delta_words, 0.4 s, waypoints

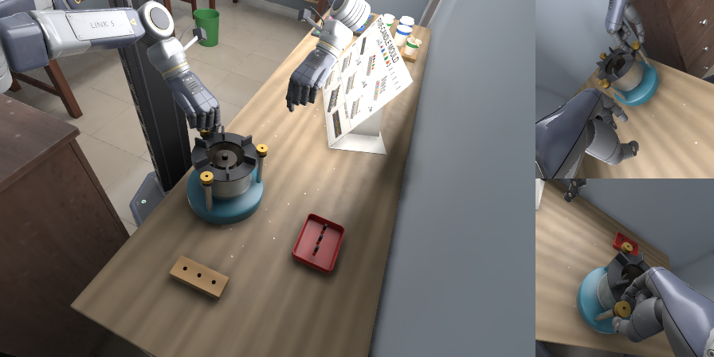R -104 481 537, 0 100 0, 80 0 -61, 16, tips 15 26 124, 16 68 126, 7 45 63, -10 43 56, -22 42 50. L 125 459 637, 0 100 0, 66 0 75, 21, tips 15 -22 125, 15 -72 125, 7 -43 74, -10 -40 66, -21 -39 60. Base. Camera 649, 8 77 63, 100 -10 0

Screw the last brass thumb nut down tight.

R left 1 down 1 ccw 38 open 4t500498500i500505499m500499510r500498508l500498504 L left 1 up 1 near 1 tipaway 0t500500500i500500500m500500500r500500500l500500500 B500500500
